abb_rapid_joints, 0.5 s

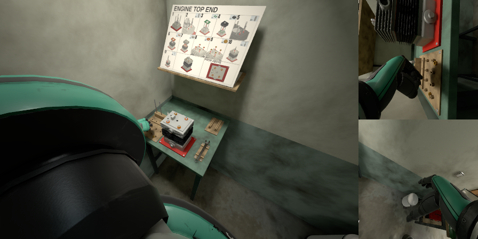R joints 18 73 28 112 78 -103 14, 378 -440 493, 0 0 -100, 100 0 0, 96, tips 15 -12 123, 21 106 124, 4 106 125, -13 107 122, -28 104 102. L joints -31 15 44 96 87 -44 -116, 292 551 53, 49 44 -75, -78 60 -17, 0, tips 21 -44 80, 18 -47 124, 6 -44 74, -10 -40 67, -23 -39 60. Torso joints 405. Base. Head 43 45. Camera 64 55 641, 51 48 -71, 68 -73 -1
T_ROB_R: MoveAbsJ [18.0,72.8,28.1,112.4,77.6,-103.0,13.9], vmax, fine, tool0;
T_ROB_R: g_MoveTo 96.0;
T_ROB_R: Set_thumb [14.9,-12.0,123.1];
T_ROB_R: Set_index [21.1,105.6,124.2];
T_ROB_R: Set_middle [3.9,106.3,125.3];
T_ROB_R: Set_ring [-12.6,106.7,121.6];
T_ROB_R: Set_little [-28.2,104.4,102.2];
T_ROB_L: MoveAbsJ [-31.5,15.2,44.4,96.4,86.5,-44.4,-115.6], vmax, fine, tool0;
T_ROB_L: g_MoveTo 0.0;
T_ROB_L: Set_thumb [20.6,-43.6,80.4];
T_ROB_L: Set_index [17.7,-47.2,124.4];
T_ROB_L: Set_middle [6.2,-43.6,74.4];
T_ROB_L: Set_ring [-10.2,-40.3,66.5];
T_ROB_L: Set_little [-22.6,-38.6,59.7];
Set_torso [405.2];
Set_base [0.0,0.0,0.0];
Set_head [43.0,44.9];

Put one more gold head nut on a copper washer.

T_ROB_L: MoveAbsJ [-26.3,13.2,44.4,94.2,68.2,-31.0,-96.0], vmax, fine, tool0;
T_ROB_L: Set_thumb [20.6,-43.7,80.4];
T_ROB_L: Set_index [17.3,-48.1,124.3];
T_ROB_L: Set_middle [6.2,-43.6,74.3];
T_ROB_L: Set_ring [-10.2,-40.3,66.4];
T_ROB_L: Set_little [-22.7,-39.2,59.6];
